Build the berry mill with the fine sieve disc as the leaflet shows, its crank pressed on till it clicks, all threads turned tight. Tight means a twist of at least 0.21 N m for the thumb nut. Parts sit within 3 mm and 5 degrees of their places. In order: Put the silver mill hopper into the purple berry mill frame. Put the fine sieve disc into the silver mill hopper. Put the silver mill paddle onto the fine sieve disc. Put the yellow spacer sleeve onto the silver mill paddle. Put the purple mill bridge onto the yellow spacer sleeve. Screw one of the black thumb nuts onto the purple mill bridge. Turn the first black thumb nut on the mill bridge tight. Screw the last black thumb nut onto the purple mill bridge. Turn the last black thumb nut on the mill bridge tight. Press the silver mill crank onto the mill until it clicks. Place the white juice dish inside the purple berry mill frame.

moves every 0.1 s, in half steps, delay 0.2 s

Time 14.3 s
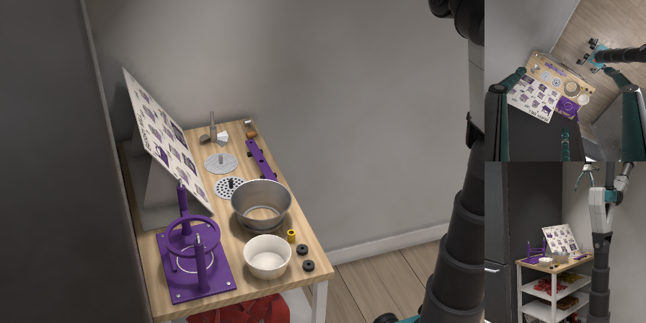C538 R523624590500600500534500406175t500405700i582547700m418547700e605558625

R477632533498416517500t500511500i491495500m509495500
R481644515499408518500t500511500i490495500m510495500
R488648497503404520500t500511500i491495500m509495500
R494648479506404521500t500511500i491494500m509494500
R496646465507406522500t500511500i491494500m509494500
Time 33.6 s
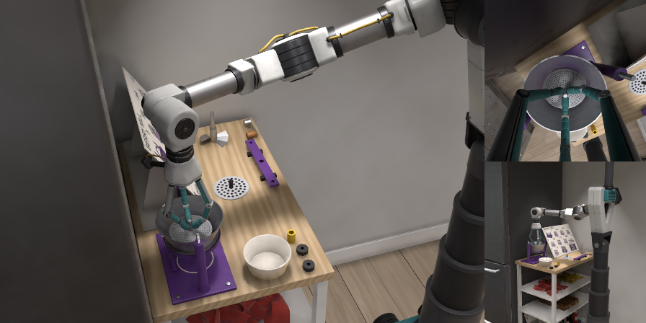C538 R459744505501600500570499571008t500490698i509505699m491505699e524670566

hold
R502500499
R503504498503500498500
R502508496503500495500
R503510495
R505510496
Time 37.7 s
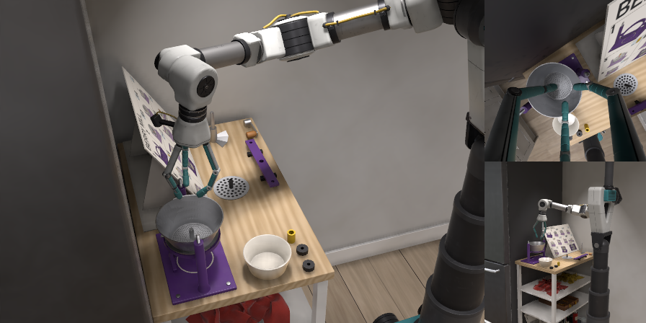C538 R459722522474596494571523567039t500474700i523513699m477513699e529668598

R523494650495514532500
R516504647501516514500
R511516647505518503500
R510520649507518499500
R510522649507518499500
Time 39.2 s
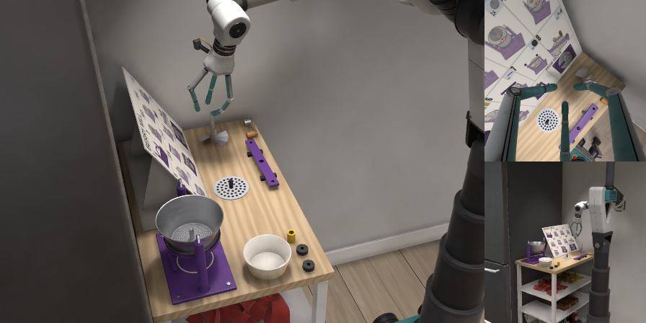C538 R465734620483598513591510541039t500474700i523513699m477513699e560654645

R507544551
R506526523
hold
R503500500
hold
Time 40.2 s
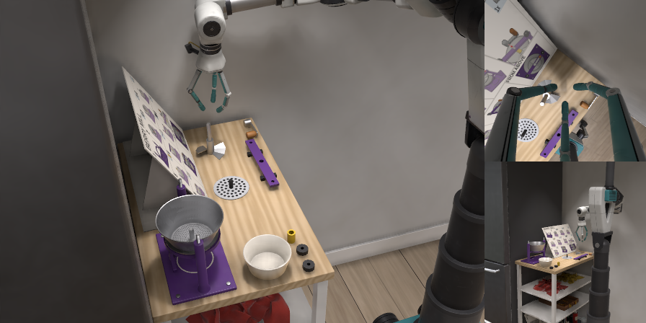C538 R466743632494599513593501538039t500474700i523513699m477513699e558657642

R500446474502484499500
R499448463502472496500
R498478461502466496500
R498516468502466496500
R500540480502472496500
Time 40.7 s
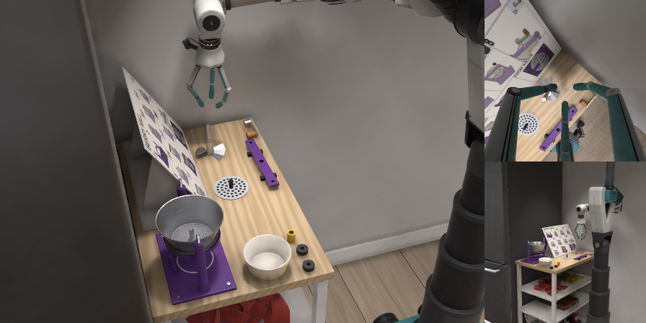C538 R466736627494599513587499550039t500474700i523513699m477513699e557656642

R503538490
R503524498502492499500
hold
hold
hold
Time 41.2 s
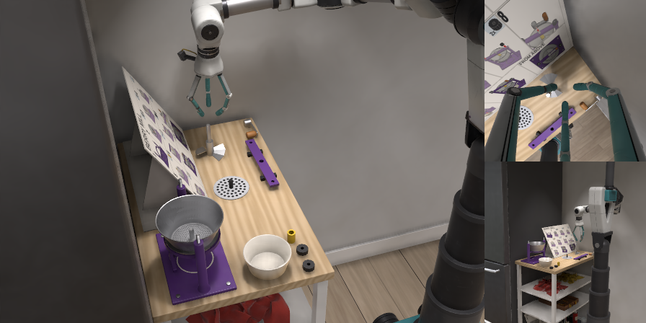C538 R465743625494599513580497560039t500474700i523513699m477513699e555658640

R500472484497500500500t500501500i499500500m501500500
R498452471493500498500
R495452455486500495500
R495478448480500490500
R495512458481500489500
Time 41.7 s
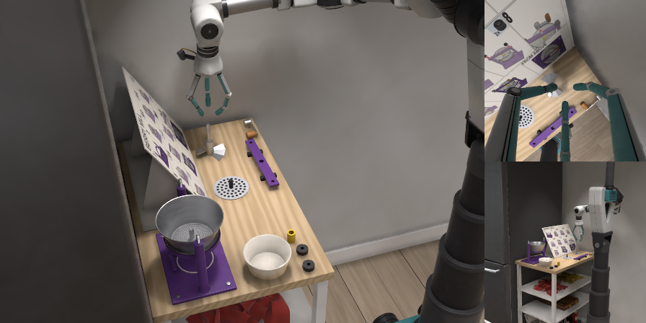C538 R465739622495599511580498560038t500475699i522513699m478513699e554658639

R497534474487500493500
R501534489492500496500
R505520496
R504506499
hold
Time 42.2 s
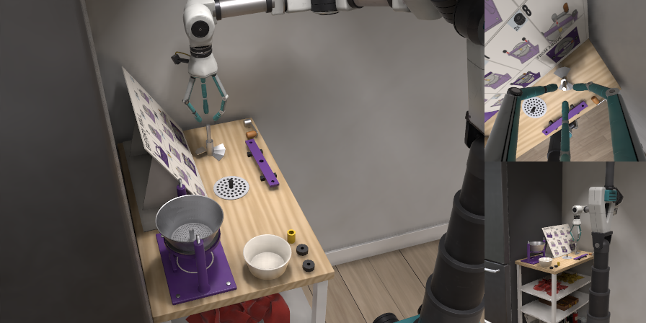C538 R464742615500600500580500560038t500475699i522513699m478513699e551661636

hold
hold
R503526498
R503556498
R503588498
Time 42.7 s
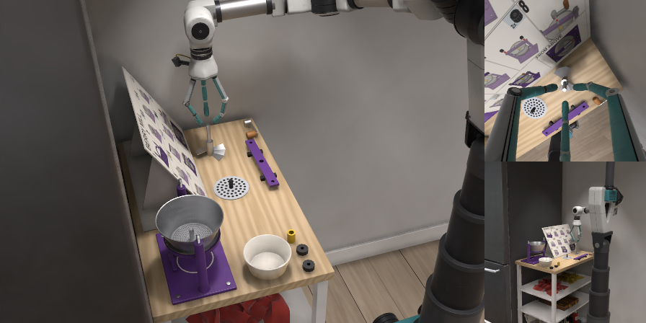C538 R464743615500600499580500560038t500475699i522513699m478513699e551661635

R502598499
R503590498501500502500
R503572498
R503544498
hold
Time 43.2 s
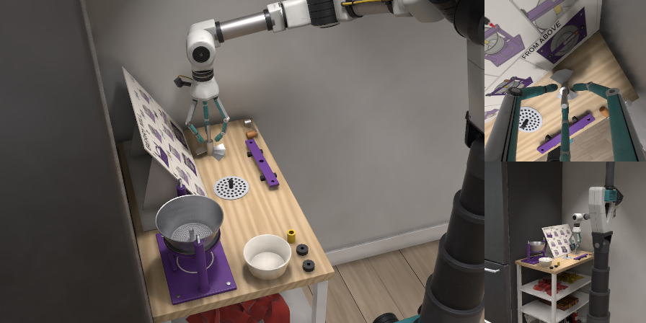C538 R464763615500600500580500561038t500475699i522513699m478513699e550669631

hold
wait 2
Rt500503500i498499500m502499500
Rt500508500i493496500m507496500
Rt500511500i490494500m510494500
Rt500504499i495497499m505497499
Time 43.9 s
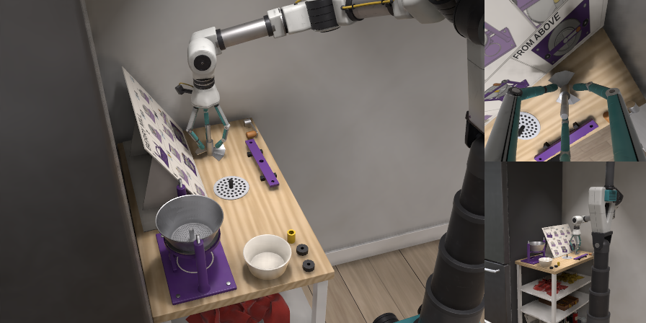C538 R464765615500600500580500560032t500479699i519511699m481511699e550670630

Rt500501500i500499500m500500501
Rt500501500i500500501m501499500
Rt500507498i492496498m508495497
Rt500509497i489494496m511493496
R505490496t500509497i489494496m512493496
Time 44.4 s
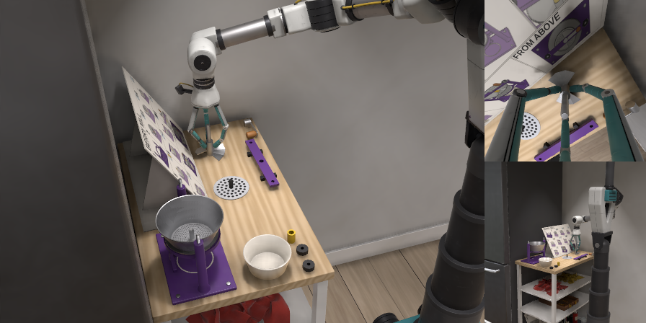C538 R464765615500600500580500560018t500485699i513508699m486508699e550670630

R506460488t500510497i488493495m513492495
R507424477t500512496i486492494m516491494
R512402450500502500500
R518398422500504500500t500512496i485491494m516490493
R524410397500508500500t500513496i482490493m518488492
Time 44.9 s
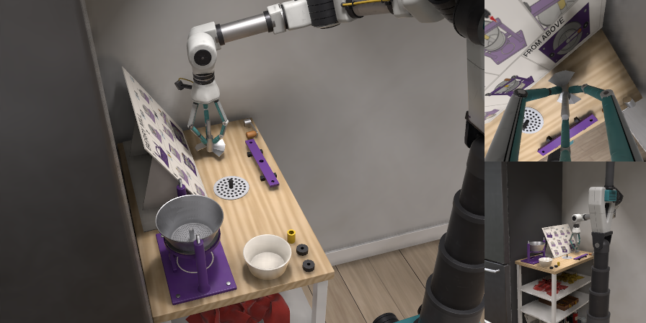C538 R464756612499600500580500560017t500486698i512507699m486509699e551666633

R526422383500510500500t500515495i480489492m521487491
R528436377499510498500t500516494i479489491m521486491
R528444374499510498500
R529450371499512498500
R526454368500512500500
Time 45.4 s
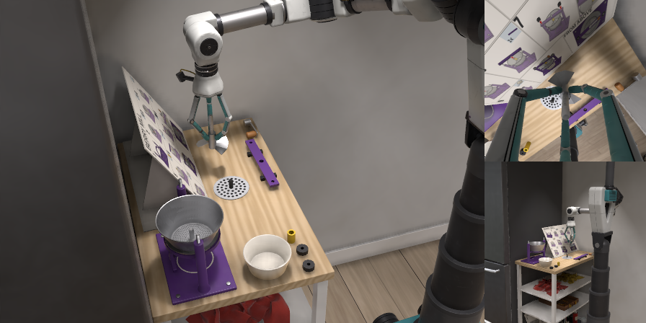C538 R469741588499600500583501555016t500486698i512507699m486508699e548664631

R525456366500512500500
R520458367500512500500
R518458367499514498500
R512458366499514498500
R504460365500514497500
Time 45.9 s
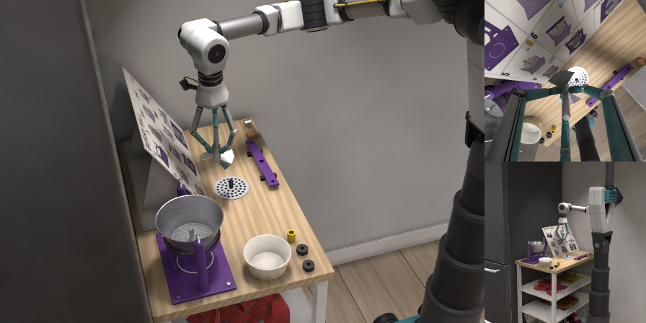C538 R473732560499600500588501547016t500487698i512507699m486508699e539667619

R496460366500512500500
R485460367500512500500
R475462370501512502500
R463468372500512500500
R454478373500512500500
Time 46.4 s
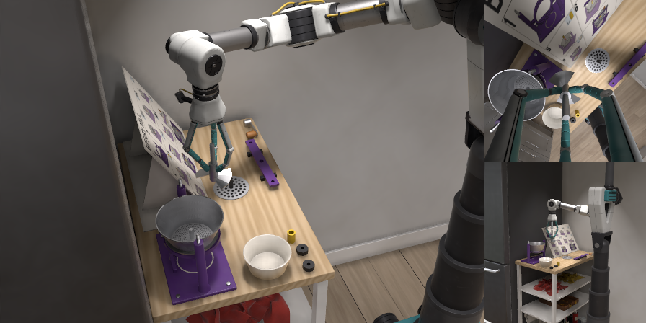C538 R470724532500600500592500538016t500487698i512507699m486508699e528666598

R450506381498510501500
R455536393500508503500
R469562425500506503500
R483570455
R494556482
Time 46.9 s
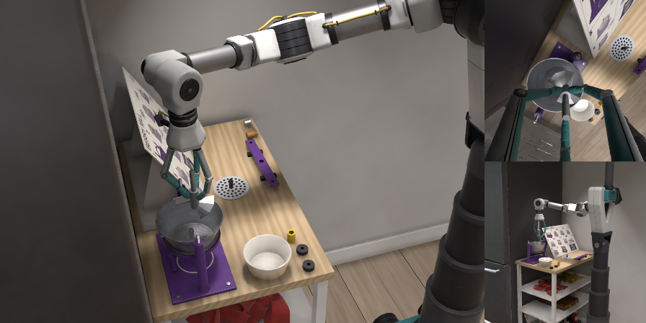C538 R460727508501600500595499532016t500487698i512507699m486508699e522663572

R499532496
hold
hold
hold
R503498498
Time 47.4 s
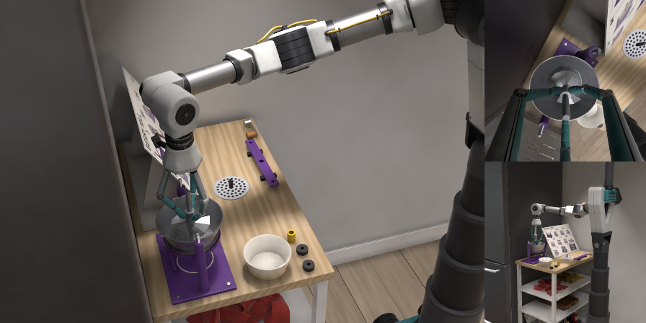C538 R459735506500600500595500531016t500487698i512507699m486508699e523666569

R502502499500504500500
R499506498500506497500
R500508500500508497500
R500510497500504497500
R503510498
R503510498
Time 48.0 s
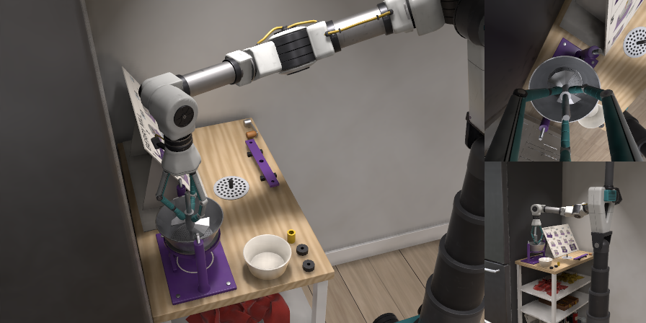C538 R458737506502600500596499528016t500487698i512507699m486508699e523666567

R504510499
R503510500
R504510499t500515495i479489491m522486490
R503510498
R503510498
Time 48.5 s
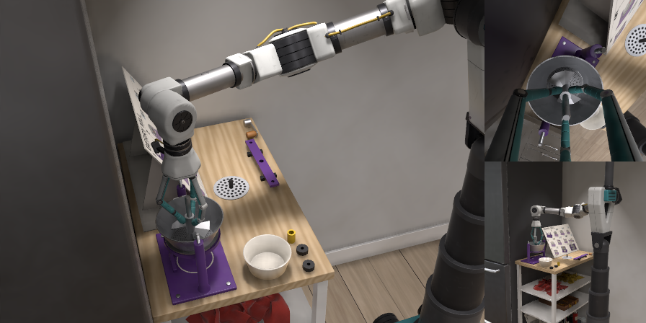C538 R458740506502600500596498528016t500487698i512507699m487508699e523667567

R503510500
R503510500
R503510500
R504510499
R504510499
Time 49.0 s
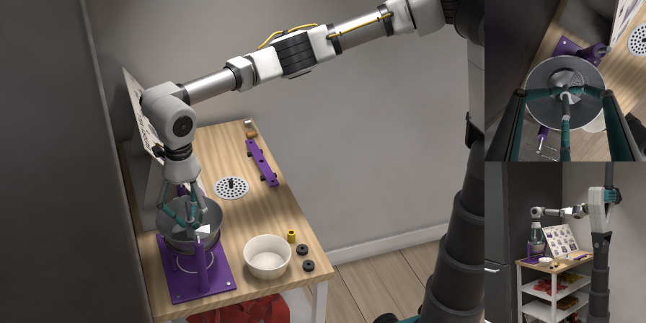C538 R458743506502600500596498528016t500487698i512507699m487508699e524668566

R504510499
R503510500
R503510500
R504496499
hold
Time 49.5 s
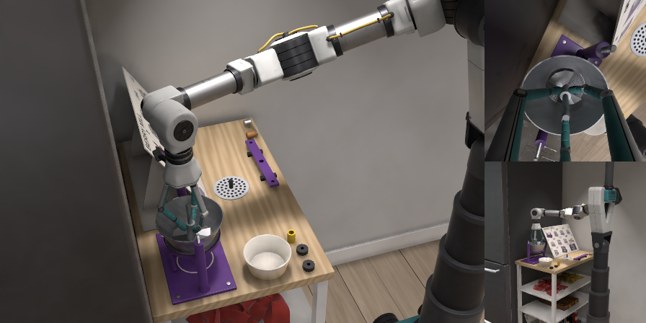C538 R458745506502600500596498528016t500487698i512507699m487508699e524669566

hold
hold
hold
hold
Rt500513496i482491493m519488492
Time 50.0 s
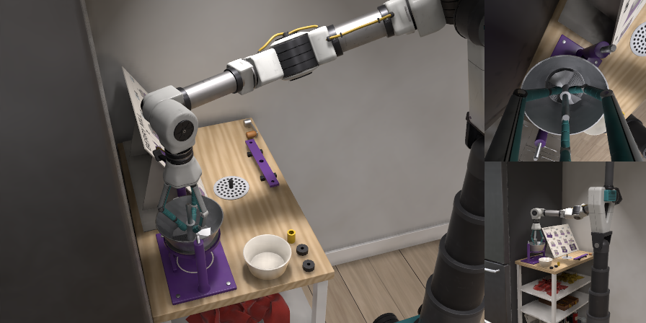C538 R458745506502600500596498528021t500484698i514508699m484509699e524669566

R503496500t500505498i492496497m508495497
Rt500499500i501500500m499500500
Rt500499500i501501500
Rt500499500i501501500m499501500
Rt500498500i502501500m499501500
Rt500496500i504502500m497502500
Rt500493500i506503500m495503500
Rm496502500
Rt500496501i503502500
R503478498t500497501i503502501m498501500
R503444498m498501500
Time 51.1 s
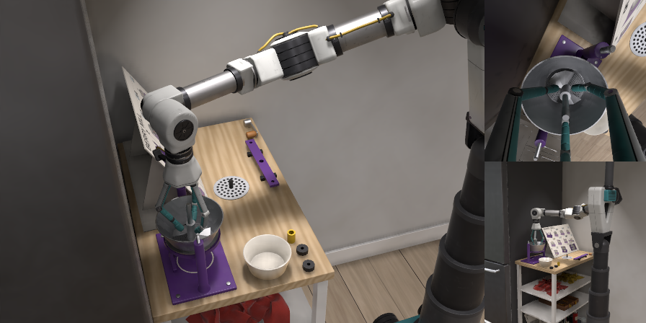C538 R458745506502600500596498528034t500477699i520512699m480512699e524668566

R504404499t500498500
R507374499
R528380506498494504500
R562410518495486509500e499482587
R593456531492478519500
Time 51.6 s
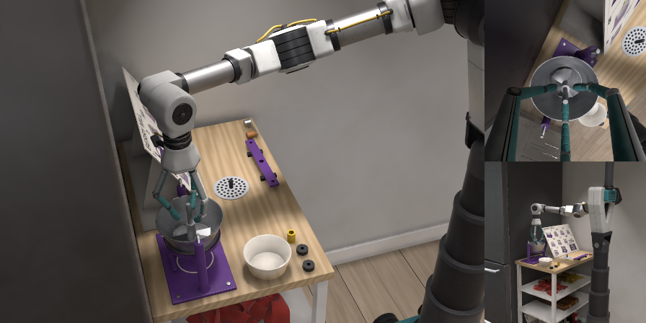C538 R459726506501600499596499528039t500474699i522513700m478513699e522662570

R609496539489468531500
R612524539486462541500
R617544536488452550500e570550654
R624558538496442556500e580542648
R631568537505430549500
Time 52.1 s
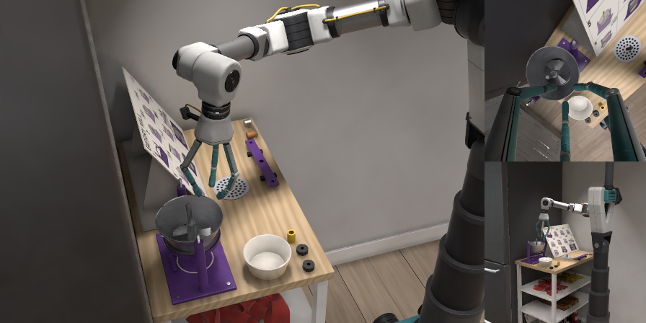C538 R476723512481598491587521545039t500474699i522513700m478513699e530668600

R630572536517424528500
R623574534521424504500
R613580534522424483500
R607586533517428476500
R600590531510436477500
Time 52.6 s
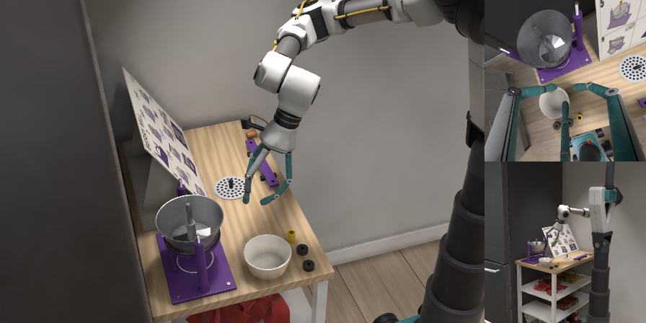C538 R501738519465592482546533582039t500474699i522513700m478513699e542671620

R584588523503450485500
R561582513499466493500
R538566503499482498500
R519540498
R509518498500498500500
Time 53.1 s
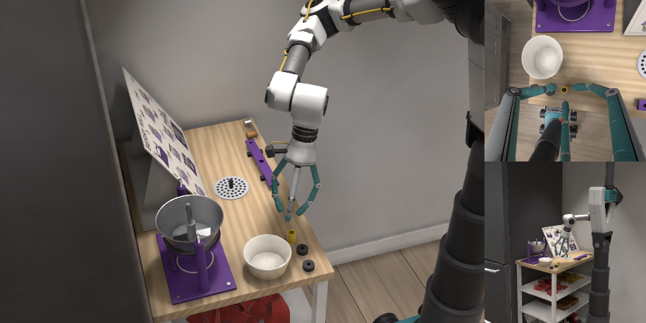C538 R520757524484596478513524596039t500474699i522513700m478513699e548674626

R503504498
hold
hold
hold
R498518494
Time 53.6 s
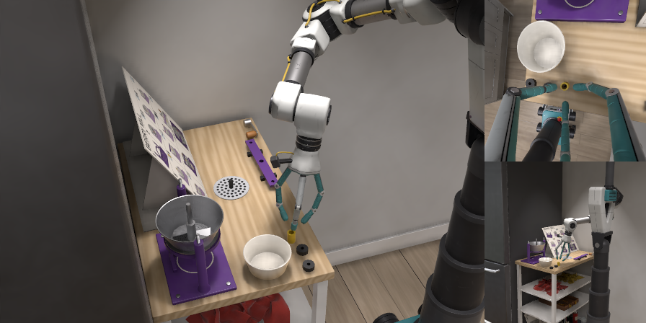C538 R521761524485596477512525596039t500474699i522513700m478513699e549675626

R494540489
R493554485
R493548485
R497530490
hold
hold
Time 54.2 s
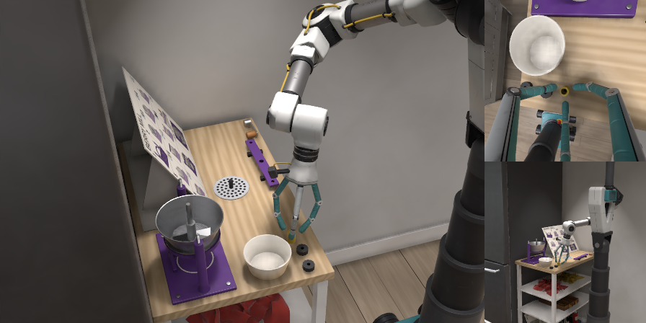C538 R519770521485596477512524596039t500474699i522513700m478513699e549679622

hold
Rt500502500i497498500m502499500
Rt500508500i492495500m507496500
Rt500512500i490494500m510494500
Rt500510500i495497500
Rt500505500i497498500
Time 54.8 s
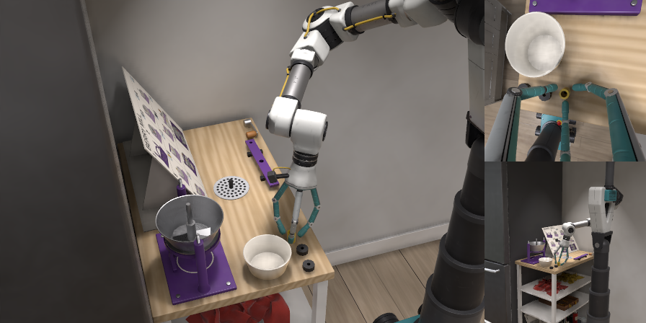C538 R519770521484596477512525596024t500482699i515509700m484510699e549679622

Rt500502499i495497498m503498499
Rt500505498i489494496m508495497
Rt500509496i485491494m513492494
R503492500t500508497i489493495m511494495
R501462504t500505498i491495497m509496497
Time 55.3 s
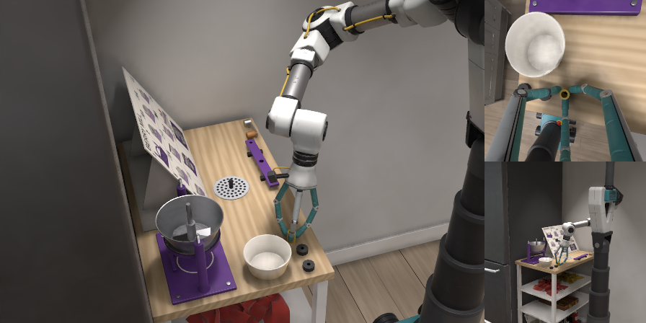C538 R519770521484596477512525596016t500486699i512507699m486507699e549679622

R493424508
R473394501500504500500
R451384493502510499500e470454498
R428388483503516498500
R413394474505518496500
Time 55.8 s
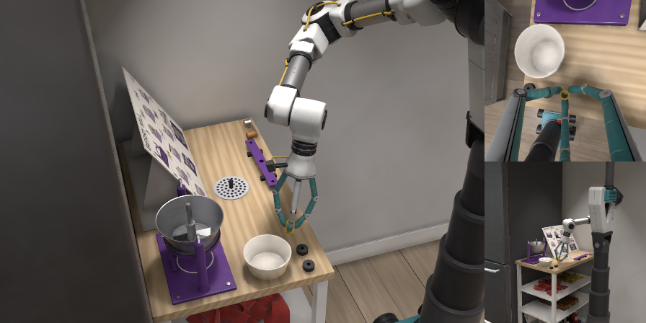C538 R516758522484596477513525596017t500486698i512507699m486507699e546674624

R404402468503520495500
R402408465503522495500
R398414463505524496500
R395418463505524496500
R391420461504524499500
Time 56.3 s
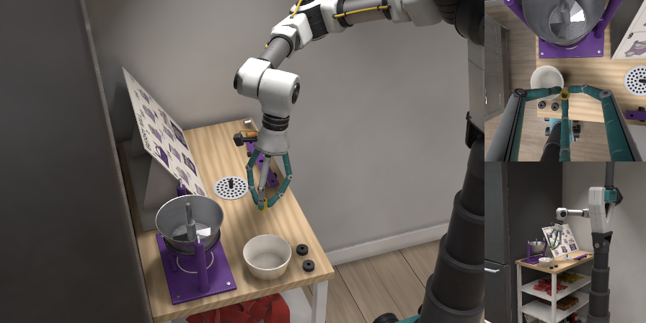C538 R497737517484597482527522594017t500486698i512507699m486507699e536668613

R391422461504524499500m510497497
R390428459504522499500
R390438459503518500500
R400466464503514500500
R419492472t500506499i489495496m511495496
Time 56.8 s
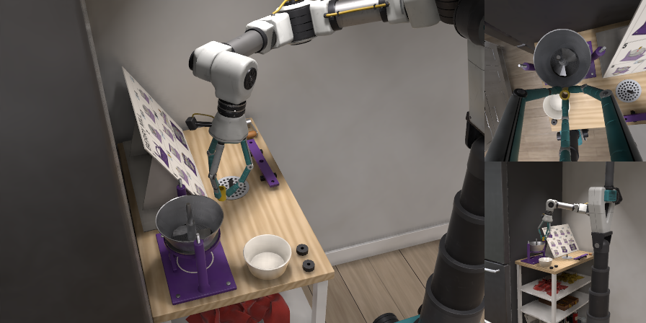C538 R470720509485598488544518588017t500486698i512507699m487508699e525661594

R451508483t500507498i487494495m512494495
R478508492500502503500t500508498i486493495m513493495
Rt500504499i490496497m509496497
hold
R502498499
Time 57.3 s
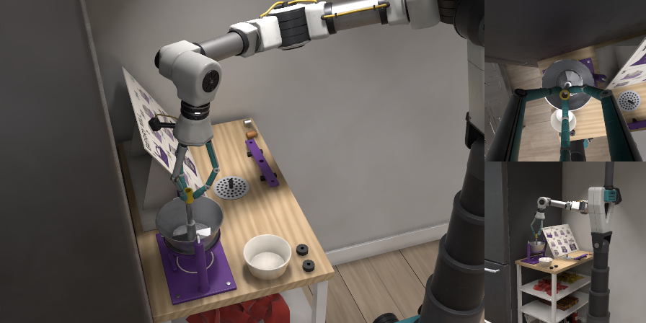C538 R459720506484598489548517586016t500486699i512507699m487508699e523659586

Ri490496496
hold
hold
R504498499
R503502498500500503500
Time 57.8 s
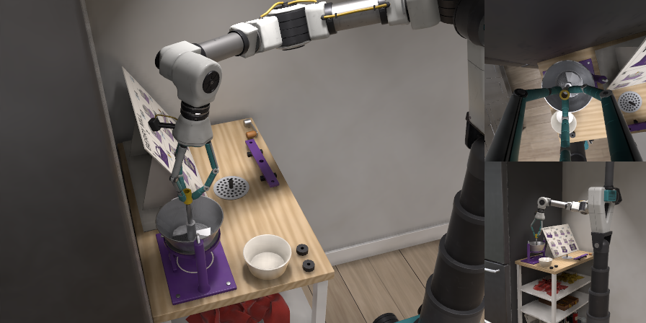C538 R459720506484598489548517586017t500486699i512507699m487508699e523659586

R503506498
R503508498
R503510498501500502500
R503510498
R503512498
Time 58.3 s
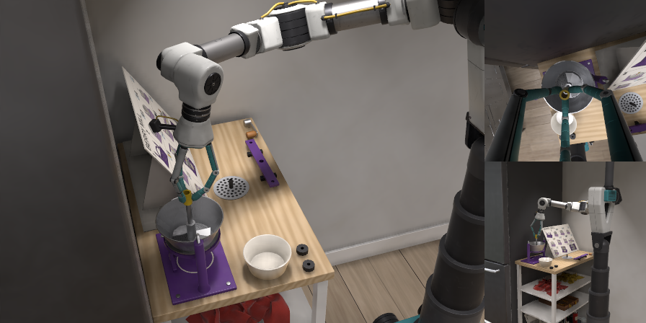C538 R459722506482598489548518586017t500486699i512507699m487508699e523660586

R502512499
R502512499
R502510499
R504510499
R504510499
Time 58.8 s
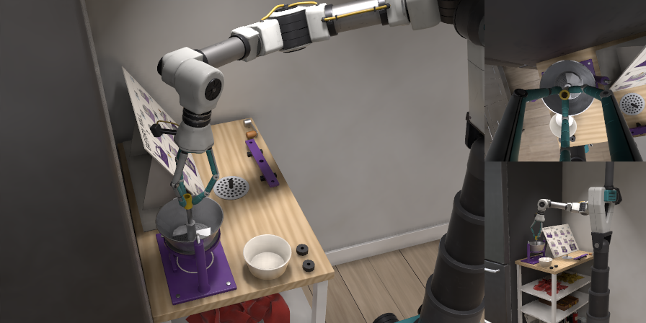C538 R458725505482598490548518586017t500486699i512507699m487508699e523661586

R504512499
R502510499
R503512498
R503510498
R504512499
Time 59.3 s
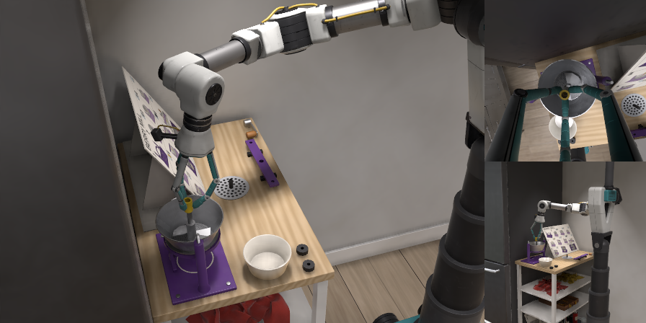C538 R458728505482598490548518586017t500486699i512507699m487508699e523662586

R502510499
R502512499
R503510498
R504510499
R504510499
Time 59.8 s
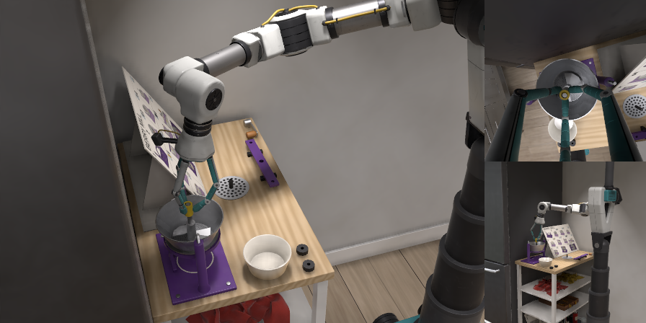C538 R458731505482598490548518586017t500486699i512507699m487508699e524663585

R503510498
R503512498
R503510498
R503512498
R503510498
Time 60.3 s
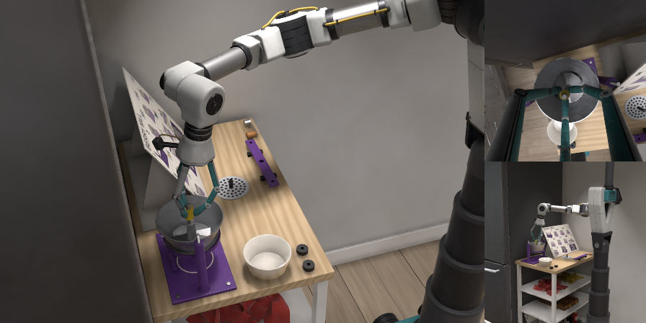C538 R459733505482598490548518586017t500486699i512507699m487508699e524665585

R503512498
R503510500
R503512500
R503510500
R503512498
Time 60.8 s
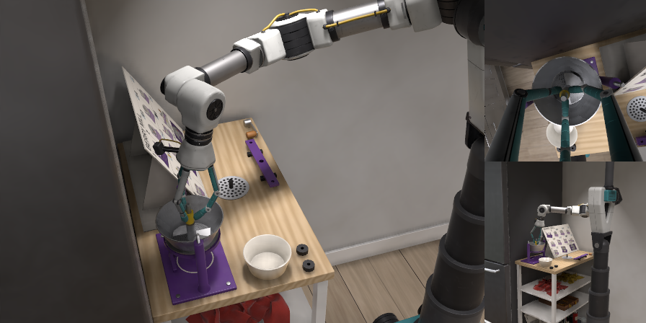C538 R459737505482598490548518586017t500486699i512507699m487508699e525666585

R503510498
R502496499t500506498i488496496m512495496
R502494499t500507498i487495496
hold
Ri487495496
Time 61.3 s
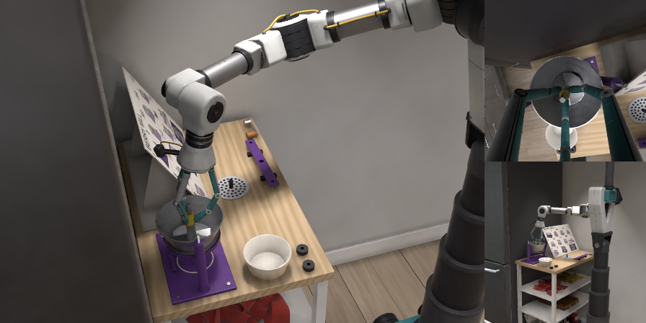C538 R459737505482598489548518586016t500486699i512507699m487508698e525666585

hold
hold
Rt500505498i489496497m510496497
Rt500502499i496498499m504499499
R504496499500498500500t500499500i501500500m499500500
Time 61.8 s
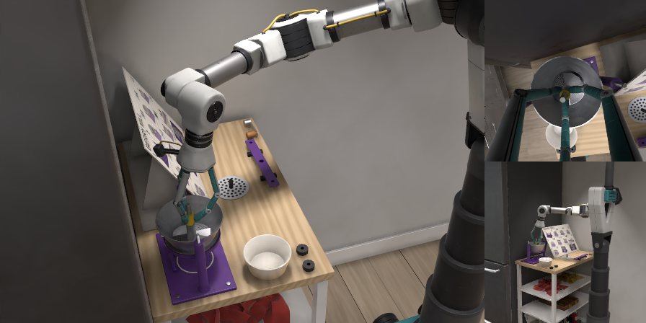C538 R458737505482598490548518586016t500486699i512507699m487508699e525666585

Rt500499500i501500500m499500500
Rt500498500i501501500m499501500
Rt500498500i502501500m498501500
Rt500495500i505503500m496503500
Rt500493501i506504500m495503500
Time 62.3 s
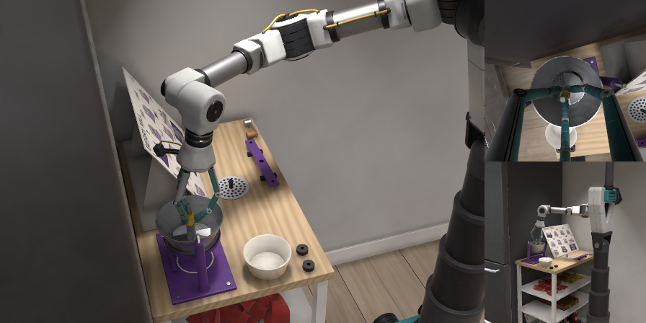C538 R459737505482598489547518587021t500484699i515508699m485509699e525666585

Ri505503500m496502500
Rt500496500
R503476498t500495500i504502500m496502500
R503438498t500490500i508505500m491505500
R510406513t500491500i508505500m491505500
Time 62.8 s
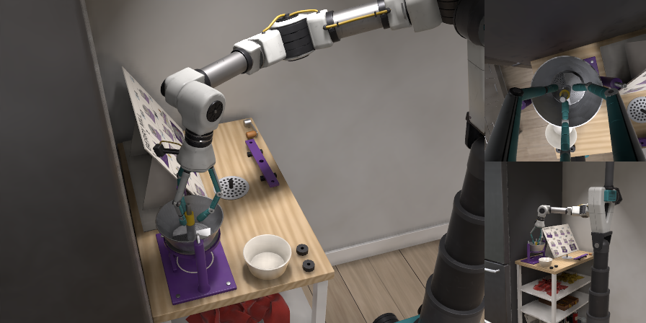C538 R459737505482598489547518587035t500476699i521512700m480512699e525666585

R522398538500504500500t500494500
R538422572499508506500
R554460602495514514500i501500500
R564498618494520525500
R568522622492524532500
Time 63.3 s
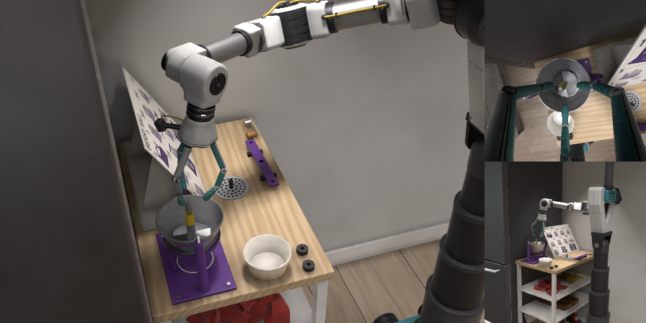C538 R463720515478597489549520584056t500466699i529517700m470517699e526660598

R568532617493526533500
R568540612493528531500
R566544611494530522500
R563548613496532511500
R562550614496534501500
